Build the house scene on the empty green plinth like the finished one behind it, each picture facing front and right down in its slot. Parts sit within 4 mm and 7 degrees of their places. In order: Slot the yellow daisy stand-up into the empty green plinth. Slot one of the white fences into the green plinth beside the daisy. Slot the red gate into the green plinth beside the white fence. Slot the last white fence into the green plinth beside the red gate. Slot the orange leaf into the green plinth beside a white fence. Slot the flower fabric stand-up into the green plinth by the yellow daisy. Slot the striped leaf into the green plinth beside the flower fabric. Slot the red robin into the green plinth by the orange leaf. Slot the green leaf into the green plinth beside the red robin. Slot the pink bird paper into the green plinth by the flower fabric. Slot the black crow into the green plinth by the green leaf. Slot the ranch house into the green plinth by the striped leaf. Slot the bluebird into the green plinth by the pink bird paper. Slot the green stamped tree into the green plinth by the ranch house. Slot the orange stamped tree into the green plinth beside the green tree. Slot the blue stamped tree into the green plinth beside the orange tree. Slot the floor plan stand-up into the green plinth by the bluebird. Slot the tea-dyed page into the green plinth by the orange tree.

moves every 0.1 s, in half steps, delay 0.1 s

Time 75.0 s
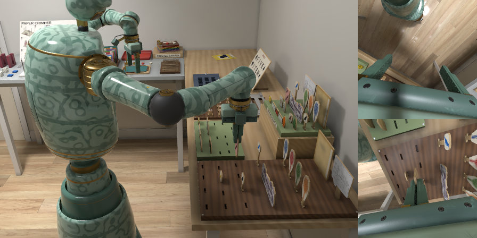C527 R543652501499600499600501500003e493596452 L442634636500600500458500591110e395584692

R487518613
R489516614
R489516612
R489516612
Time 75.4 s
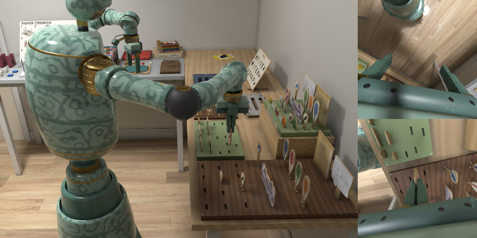C527 R541656525499600499600501500003e503599467 L442634636500600500458500591110e395584692

R489516612e539508581
R489516612
R489516612
R489516610
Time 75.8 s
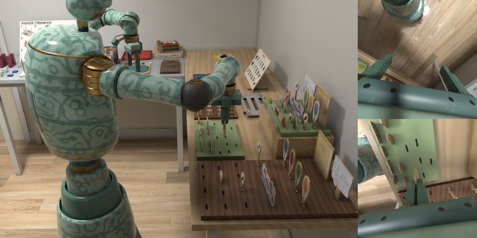C527 R538659546499600499600501500003e509600480 L442634636500600500458500591110e395584692

R487516613
R489516612
R488518610
R488518610
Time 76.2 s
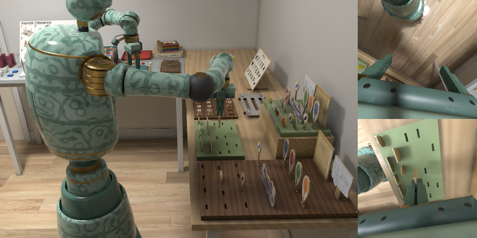C527 R536663572499600499600501500003e513603507 L442634636500600500458500591110e395584692

R489520598
R494520574
R497518544
hold
